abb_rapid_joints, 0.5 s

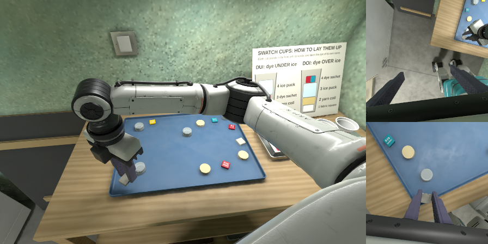R joints 76 14 -77 94 77 -100 134, 433 -13 60, 1 0 -100, -84 -54 0, 27. L joints -8 140 42 92 -36 106 -146, 342 279 426, 0 0 -100, 0 -100 0, 128. Torso joints 377. Base. Head -28 43. Camera 143 -39 491, 65 -34 -68, -47 -88 0
T_ROB_R: MoveAbsJ [76.0,14.1,-77.3,94.0,76.6,-99.9,134.4], vmax, fine, tool0;
T_ROB_R: g_MoveTo 27.2;
T_ROB_L: MoveAbsJ [-8.5,140.3,42.2,92.3,-36.3,106.5,-145.5], vmax, fine, tool0;
T_ROB_L: g_MoveTo 128.0;
Set_torso [377.0];
Set_base [0.0,0.0,0.0];
Set_head [-28.0,43.0];

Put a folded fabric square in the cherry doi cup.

T_ROB_R: MoveAbsJ [81.5,36.1,-76.3,110.5,86.7,-100.5,124.0], vmax, fine, tool0;
T_ROB_R: g_MoveTo 23.2;
T_ROB_L: MoveAbsJ [-8.5,140.4,42.2,92.1,-36.2,106.6,-145.5], vmax, fine, tool0;
